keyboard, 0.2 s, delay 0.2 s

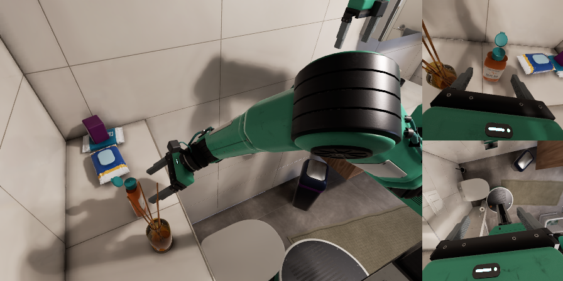R 438 243 711, 0 100 0, 90 0 43, 110. L -171 518 373, -83 52 -21, -26 -2 97, 90. Camera 634, -1 68 73, 100 1 0

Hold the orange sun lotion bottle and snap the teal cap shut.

L> a22 f11 s3 e1
